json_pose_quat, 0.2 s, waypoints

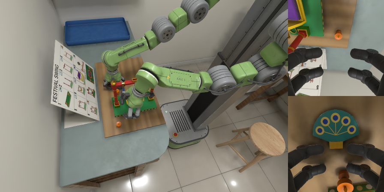R 631 -139 17, 0 0 -100, -99 17 0, 34, tips 18 -25 131, 18 25 130, -18 25 131, -18 -25 131. L 607 132 188, 34 -4 -94, -2 100 -5, 42, tips 18 29 131, 18 -29 131, -18 -29 131, -18 29 131. Base. Camera 658 455 813, -21 -51 -84, -96 26 8
{"right": {"position": [0.631, -0.139, 0.017], "rotation": [0.002, 0.643, -0.765, -0.001], "gripper": 0.034, "thumb": [0.018, -0.025, 0.131], "index": [0.018, 0.025, 0.130], "middle": [-0.018, 0.025, 0.131], "ring": [-0.018, -0.025, 0.131]}, "left": {"position": [0.607, 0.132, 0.188], "rotation": [0.171, -0.013, 0.985, -0.021], "gripper": 0.042, "thumb": [0.018, 0.029, 0.131], "index": [0.018, -0.029, 0.131], "middle": [-0.018, -0.029, 0.131], "ring": [-0.018, 0.029, 0.131]}, "base": [0.000, 0.000, 0.000]}

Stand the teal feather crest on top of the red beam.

{"right": {"position": [0.631, -0.139, 0.005], "rotation": [-0.003, 0.644, -0.765, -0.003], "middle": [-0.018, 0.025, 0.130]}, "left": {"position": [0.605, 0.132, 0.189], "gripper": 0.044, "ring": [-0.018, 0.029, 0.130]}}
